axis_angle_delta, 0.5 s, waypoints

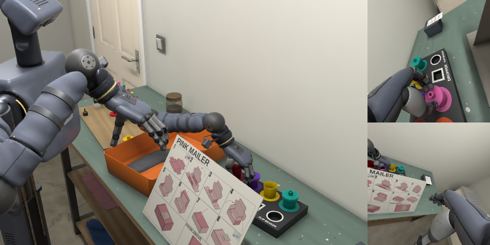R 460 -200 1321, 0 0 -100, 97 26 0, 96, tips 15 -12 123, 21 106 124, 4 106 125, -13 107 122, -28 104 102. L 654 193 979, -1 0 -100, -97 22 1, 28, tips 16 -24 124, 24 -66 125, 7 -66 125, -10 -42 58, -22 -40 53. Base. Camera 792 -974 1783, -24 86 -44, 96 26 -2

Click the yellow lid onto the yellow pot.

right position: -0.1 0.0 0.0; rotation: -0.01 0.10 -1.00 0.8
left position: -0.7 4.3 3.6; rotation: 0.00 0.00 1.00 6.1; gripper: 2.7; thumb: -0.1 -0.3 0.0; index: -0.1 -0.2 0.0; middle: -0.1 -0.2 0.0; ring: 0.0 0.1 0.6; little: 0.0 0.0 0.4
base: 0.0 0.0 0.0
